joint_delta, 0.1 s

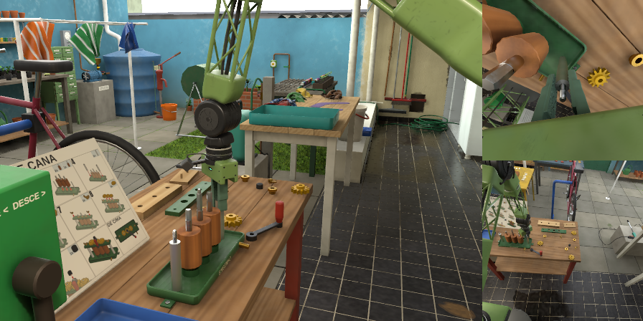R joints 1 49 118 -1 13 -57, 758 -13 94, 0 0 -100, 83 -55 0, 21. Torso joints 775. Base. Camera 263 847 524, 43 -85 -29, -89 -45 0

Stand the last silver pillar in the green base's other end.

R500500500500500498479 B500500500
